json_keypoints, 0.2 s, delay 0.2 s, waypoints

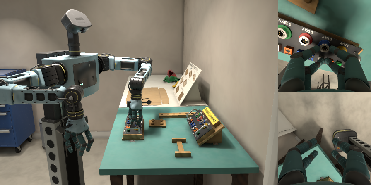R 364 -390 111, 0 0 -100, -99 11 0, 38, tips 18 -27 131, 19 27 131, -19 26 131, -19 -26 131. L 382 54 59, -7 -7 -100, 70 -71 0, 21, tips 19 18 131, 19 -19 131, -19 -6 131, -19 7 131. Base. Camera 951 -1045 561, -42 87 -26, 90 43 -3
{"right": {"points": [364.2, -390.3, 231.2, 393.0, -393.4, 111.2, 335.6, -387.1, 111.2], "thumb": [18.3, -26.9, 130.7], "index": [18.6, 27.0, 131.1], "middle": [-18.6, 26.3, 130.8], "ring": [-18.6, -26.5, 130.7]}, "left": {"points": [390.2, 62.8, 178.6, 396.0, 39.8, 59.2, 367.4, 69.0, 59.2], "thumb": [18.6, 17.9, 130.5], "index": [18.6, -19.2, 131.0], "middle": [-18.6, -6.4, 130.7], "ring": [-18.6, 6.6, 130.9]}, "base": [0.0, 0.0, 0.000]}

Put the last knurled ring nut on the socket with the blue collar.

{"right": {"points": [364.0, -391.2, 231.1, 393.1, -393.3, 111.2, 335.6, -387.0, 111.1], "index": [18.6, 27.6, 131.1], "middle": [-18.6, 26.6, 130.8], "ring": [-18.6, -26.3, 130.8]}, "left": {"points": [390.3, 63.4, 176.6, 399.4, 36.8, 57.3, 364.6, 72.8, 57.1], "thumb": [18.6, 23.6, 130.9], "index": [18.6, -24.7, 131.2], "middle": [-18.6, -12.1, 131.1], "ring": [-18.6, 12.1, 131.2]}, "base": [-0.1, 0.5, 0.000]}
